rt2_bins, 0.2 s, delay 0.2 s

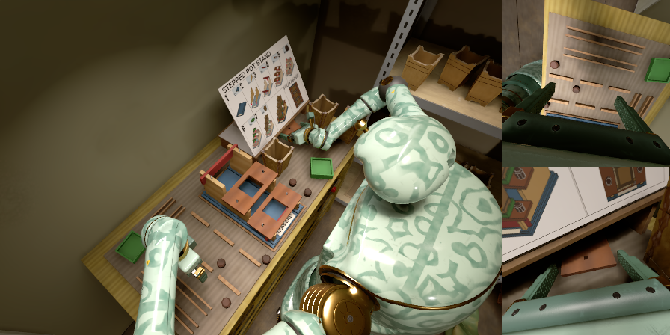R 533 -395 832, 81 -29 -50, -33 -94 0, 110. L 425 332 1005, 0 0 -100, 100 0 0, 110. Base. Camera 148 371 1739, 37 -44 -82, -79 -61 -3

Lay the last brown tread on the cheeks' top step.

0 129 128 128 128 128 128 1 128 128 128 128 128 128 0 128 128 128
